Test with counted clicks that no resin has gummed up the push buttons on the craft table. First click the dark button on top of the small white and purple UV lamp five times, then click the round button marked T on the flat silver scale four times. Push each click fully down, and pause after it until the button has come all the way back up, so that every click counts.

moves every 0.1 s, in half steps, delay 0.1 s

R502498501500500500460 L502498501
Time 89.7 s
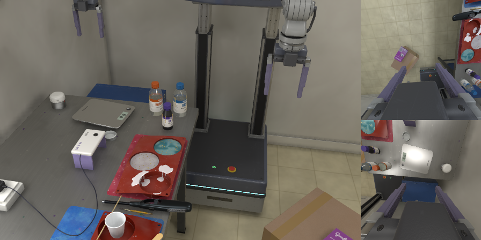C534 R414630589500600500402500517080e434567604 L575630478500600500402500517080e579567503

R500498488498496503460
R497498469493490508460
R494496442488482514500
R493494423485476519500
R495490410482472524460
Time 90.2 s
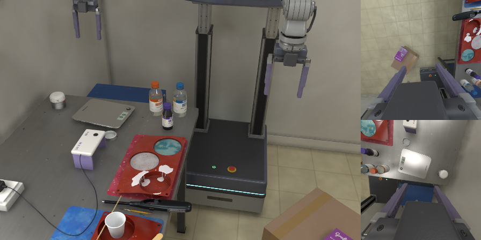C534 R413630578492599493401493507062e437567599 L575630478500600500402500517080e579567503

R498486409482472524460
R501482409482472524460
R503480408482472524460
R509476406480474523465
R513474407480474523500
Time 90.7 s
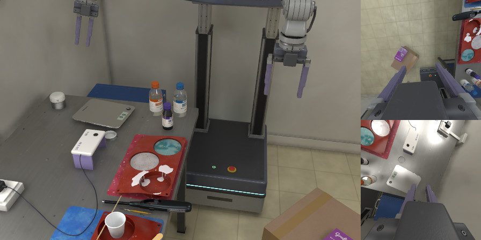C534 R413626555476594474405472486017e445567590 L575630478500600500402500517080e579567503

R517470409482472524500
R519468410482472524500
R523466410482474524500
R529462408479474525500
R532458410479474525500
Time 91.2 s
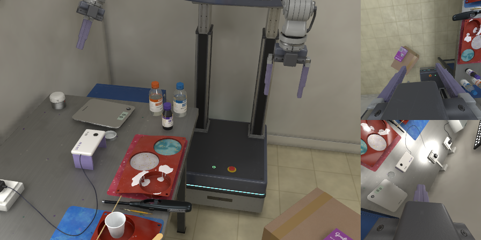C534 R418619532466582454418450472000e454567581 L575630478500600500402500517080e579567503

R536456412479474525500
R537456418482478524500
R536460431484480521500
R527468451487486515500
R517480473492492509500
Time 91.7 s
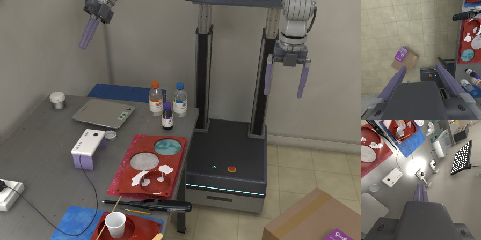C534 R426609513462567437435432466000e463567574 L575630478500600500402500517080e579567503

R509488489495496504500
hold
hold
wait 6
R501502503 L499502502
R501510503e502512501 L499510502e500512500
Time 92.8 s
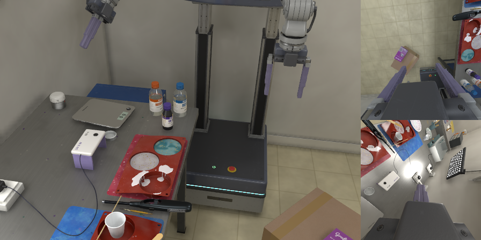C534 R427608512462565435437430467000e464567574 L575630478500600500402500517080e579567503

R502520501e502522501 L502520501e500522500
R502528501e500532500 L502530501e502532501
R502536501e500540500 L502538501e500540500
R501546503e498544499 L500546500e500544500
R501552503e497548496 L502552501e500548500
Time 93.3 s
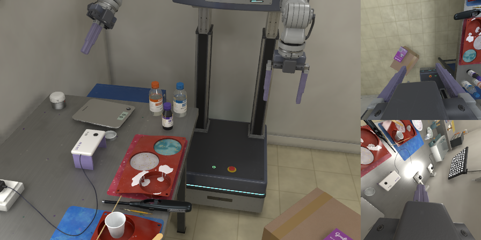C534 R427615512462565435437430467000e464575574 L575637478500600500402500517080e579575503

R500560500e497548494 L502560501e500548500
R500556500e497548494 L501558503e500548500
R502554501e497548496 L499560502e500548500
R501552503e500548500 L499558502e500548500
R502554501e499548497 L502560501e500548500
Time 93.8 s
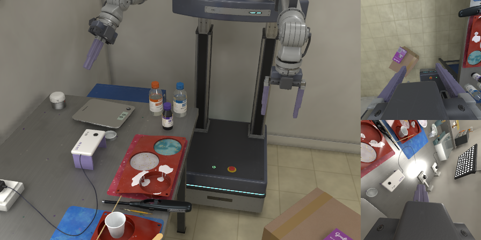C534 R427629512462567436436431466000e464588574 L575649478500600500402500517080e579588503

R502552501e499548497 L502560501e500548500
R502552501e501548498 L502560501e500548500
R501552503e500548500 L502558501e500548500
R499552502e498548499 L502560501e500548500
R500552500e498548499 L500560500e500548500
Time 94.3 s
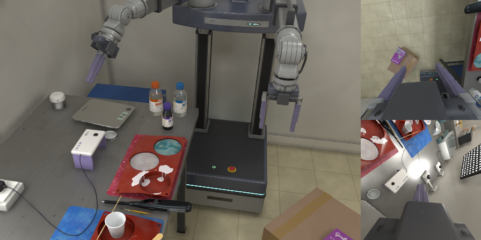C534 R427641512462567436436431466000e463600574 L575662478500600500402500517080e579600503

R500552500e499548497 L499560502e500548500
R502552501e501548498 L499560502e500548500
R501552503e500548500 L501560503e500548500
R502552501e500548500 L502560501e500548500
R502552501e500548500 L502558501e500548500
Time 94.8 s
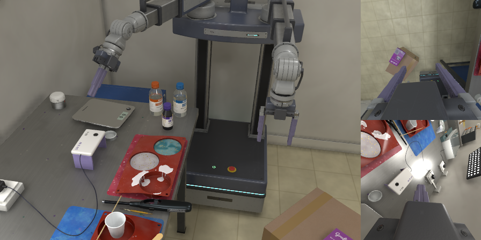C534 R427654512462567436436431466000e463613574 L575674478500600500402500517080e579613503

R502554501e499548497 L502560501e500548500
R501552503e500548500 L502560501e500548500
R499552502e500548500 L500560500e500548500
R500550500e500548500 L500558500e500548500
R500552500e499548497 L499560502e500548500
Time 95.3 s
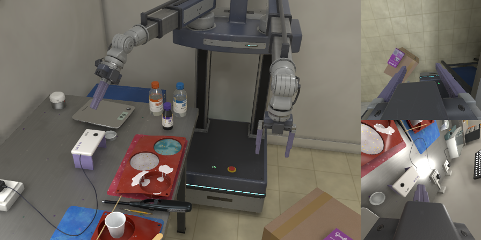C534 R427666512462567436436431466000e463625574 L575687478500600500402500517080e579625503

R502552501e500548500 L501558503e500548500
R501552503e500548500 L502560501e500548500
R502552501e500548500 L502558501e500548500
R502546501e502548501 L500554500e500548500
R502538501e504546505 L499544502e500546500
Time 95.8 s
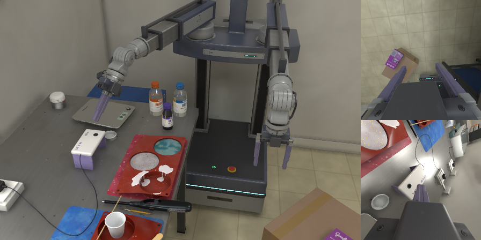C534 R427679512462567436436431466000e464638574 L575699478500600500402500517080e579638503

R501528503e503536504 L500534500e500536500
R499516502e502520501 L502518501e500520500
L502506501
hold
R502498501
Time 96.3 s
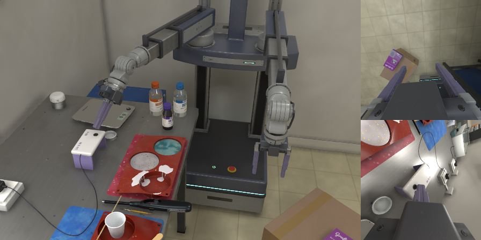C534 R427684512462565435437430467000e464643574 L575706478500600500402500517080e579643503

hold
hold
hold
R496508491506500497500
R492518482513500493500
R495528484517500491500
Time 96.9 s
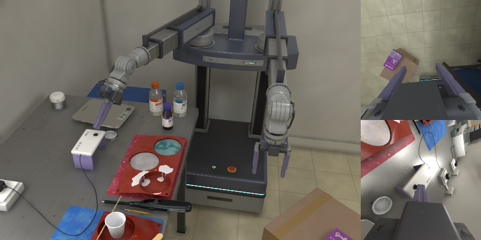C534 R427685511463567436436432465000e462643571 L575706478500600500402500517080e579643503

R501528498518500489500
R504518505513500493500
hold
R499494502496500503500
R498480499488500505500
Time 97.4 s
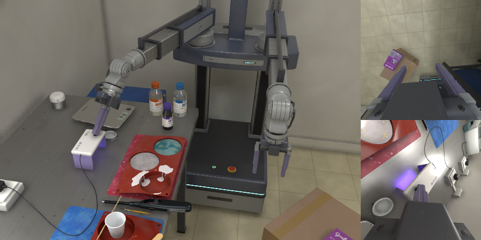C534 R426689509466574442433437459000e461643567 L575706478500600500402500517080e579643503

R498478499488500505500 L500498500
hold
hold
hold
hold
R503512504509500496500
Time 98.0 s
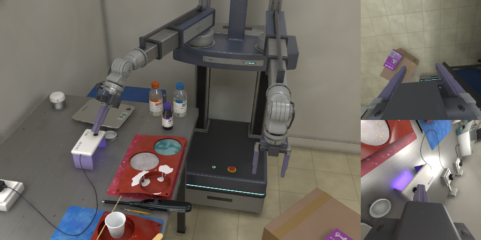C534 R426687509464570438435433463000e461643570 L575706478500600500402500517080e579643503

R504524505516500493500
R503520504513500493500
R501504503
R500494500495500502500
R498482499488500505500
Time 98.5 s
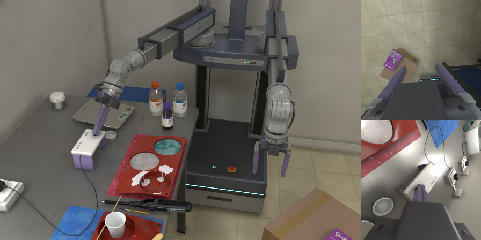C534 R426689509466574442433438459000e460643567 L575705478500600500402500517080e579643503

R499480497488500505500
R500486500494500503500
hold
hold
hold
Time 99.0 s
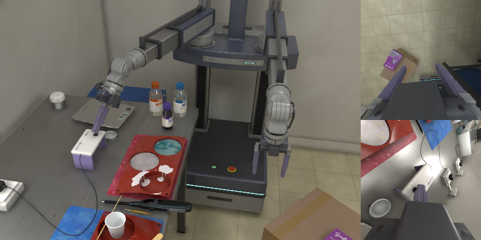C534 R426687509464570438435434463000e461643569 L575706478500600500402500517080e579643503

R503512504509500496500
R503524506517500491500
R503520504
hold
R500494500496500503500
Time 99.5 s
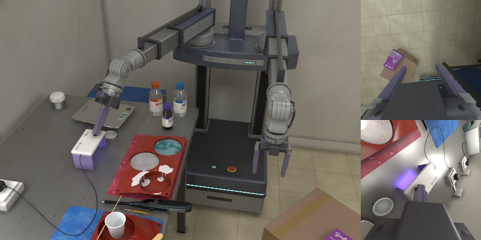C534 R426689509466574442433438459000e460643567 L575705478500600500402500517080e579643503

R500482500489500508500
R499480497490500506500
R500488500495500502500
hold
hold
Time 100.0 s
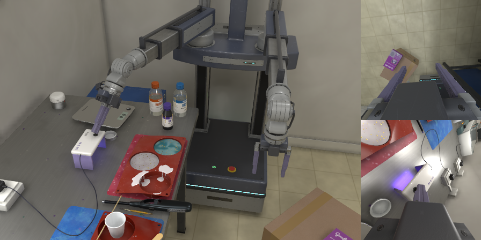C534 R426687509464570438435434463000e461643569 L575706478500600500402500517080e579643503

hold
R503510504506500497500
R504522505514500492500
R504518505
R503506504
R500492500495500504500
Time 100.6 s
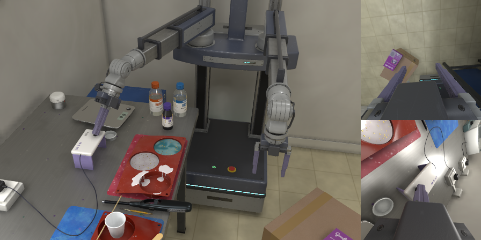C534 R426689509466574442433438459000e460643567 L575705478500600500402500517080e579643503

R499480497489500508500
R499480497489500508500
hold
hold
hold
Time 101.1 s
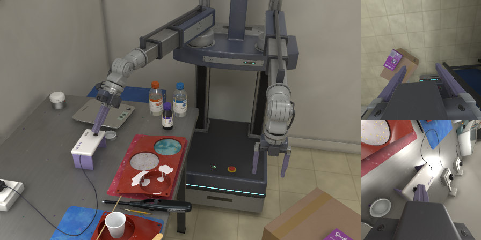C534 R426687509463570438435433463000e462643569 L575706478500600500402500517080e579643503

hold
R503512504507500495500
R502524505514500492500
R502520505511500492500
R501506503
R499492502495500502500
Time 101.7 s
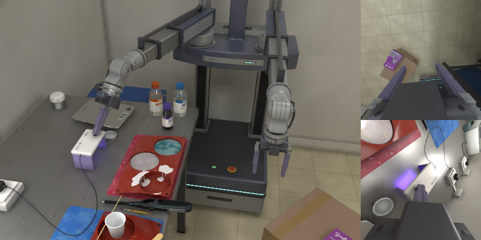C534 R426689509466574442433438459000e460643567 L575705478500600500402500517080e579643503

R498480499487500507500
R498480499
R500488500495500504500
hold
hold
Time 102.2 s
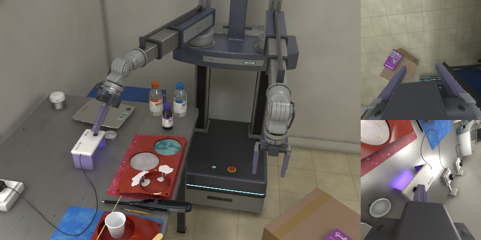C534 R426687509463570438435433463000e461643569 L575706478500600500402500517080e579643503

hold
R500484512494496503500
R501472526487490507500
R507472557484478507500
R512478585488468505500
R521490606495462502500
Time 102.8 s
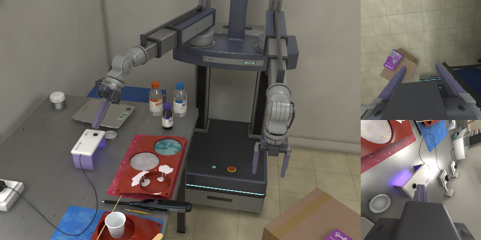C534 R427683516468564430442428462000e460643584 L575706478500600500402500517080e579643503

R527500611500460500500
R534506611504460500500
R539508611507460499500
R542512613507462499500
R543512611509464500500
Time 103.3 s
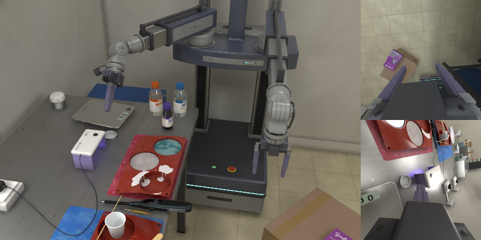C534 R434684544493565424457429444000e456643611 L575706478500600500402500517080e579643503

R545514612509466500500
R545514608509468500500
R543514600509470500500
R536510582509476500500
R523508557506484501500
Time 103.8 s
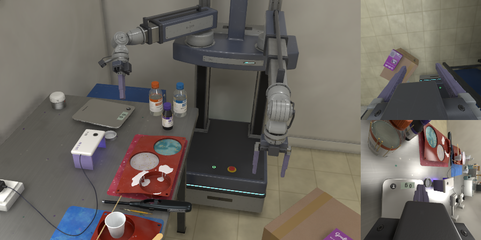C534 R445687570512570430475434429000e458643630 L575706478500600500402500517080e579643503

R513504530504490500500
R505502512
hold
hold
R502498501
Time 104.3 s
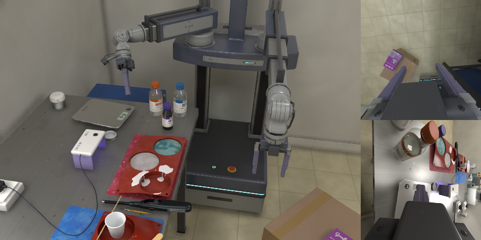C534 R447688576517572433480436426000e458643632 L575706478500600500402500517080e579643503

hold
hold
R500498500
hold
hold
R500498500
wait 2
R500502500 L500504500
R500516500e500518500 L500516500e500518500
R500534500e500534500 L500534500e500534500
R502544501e501546498 L502546501e500546500
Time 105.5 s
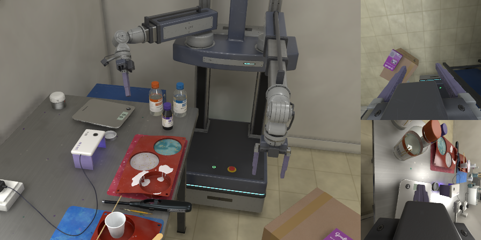C534 R447691576517572433480436426000e458646632 L575709478500600500402500517080e579646503

R502544501e502546501 L502546501e502546501
R500532500e502536501 L502534501e500536500
R500514500
hold
hold
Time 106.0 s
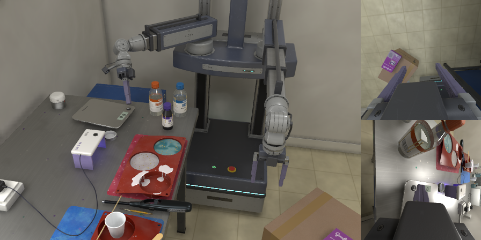C534 R447698576517572433480436426000e458653632 L575716478500600500402500517080e579653503

hold
R501500498
R502510497506496501500
R505520496514492503500
R503530499521490507500
R503532504523492508500
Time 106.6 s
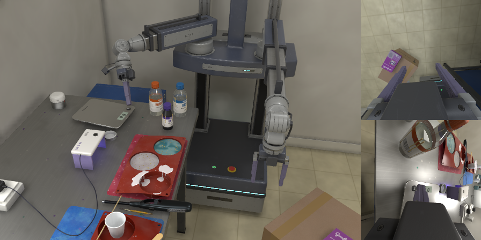C534 R448701575518576438483440422000e457653628 L575716478500600500402500517080e579653503

R500522504518496505500
R501506503506498501500
R502492501493502496500
R501478498482506495500 L498502499
R502476497484506496500
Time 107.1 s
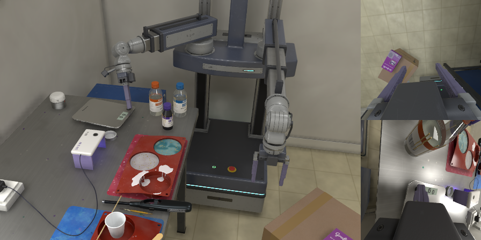C534 R448703575517580442486444418000e457653627 L575716478500600500402500517080e579653503

hold
hold
hold
hold
R500512504511496501500
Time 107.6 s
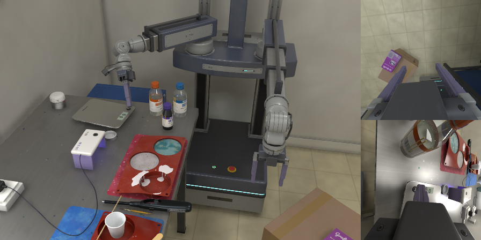C534 R448701575517576438483440422000e458653628 L575716478500600500402500517080e579653503

R501524507520492505500
R500520504518494505500
R501506503505498503500
R501490498492504498500
R502478497484506496500
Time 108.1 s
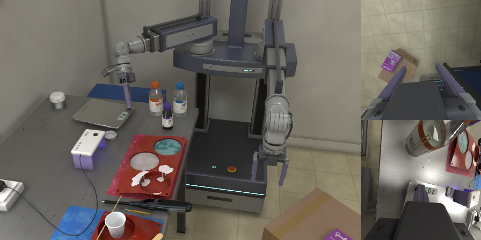C534 R448704575517581443486445418000e457653626 L575716478500600500402500517080e579653503

R502478497485506494500
hold
R500494500498500499500
hold
hold
hold
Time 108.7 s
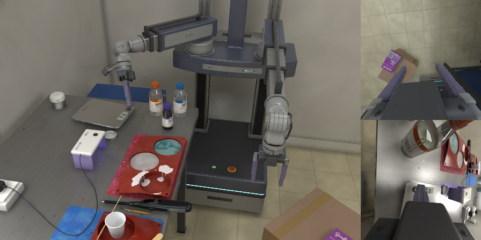C534 R448701575518576438483440422000e457653629 L575716478500600500402500517080e579653503

R501514503511496504500
R502526505521494507500
R501522503518494505500
R501506503506498501500
R500492500493502496500
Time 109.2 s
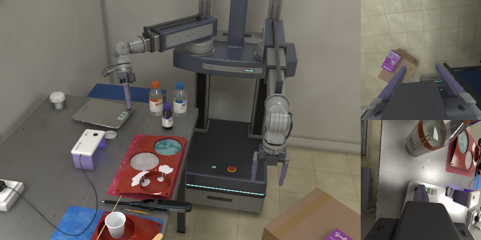C534 R448704575517582445487446417000e457653625 L575716478500600500402500517080e579653503

R502478497485506494500
R502478497484506496500
hold
hold
hold
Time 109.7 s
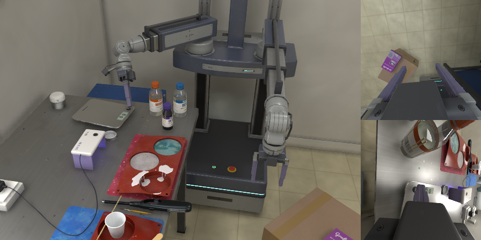C534 R448701575517577438483440422000e458653628 L575716478500600500402500517080e579653503

hold
R501512503510496503500
R499524506519494506500
R500520504516494504500
R499506502506498501500
R500490500493502496500
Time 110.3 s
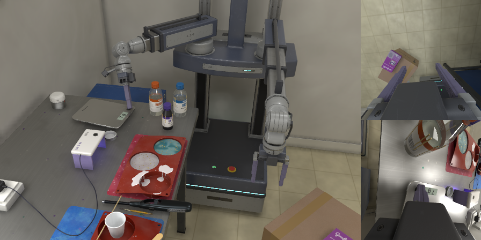C534 R448704575517582445487446417000e457653625 L575716478500600500402500517080e579653503

R501478498484506496500
R502478497484506496500
R501486498
hold
hold
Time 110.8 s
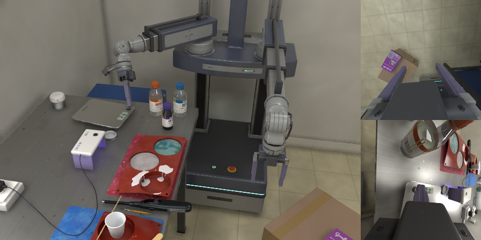C534 R448701575517576438483440422000e457653628 L575716478500600500402500517080e579653503

hold
R499476502486502497500
R495450504470504492540
R493434517462504490540
R491434525463502488540
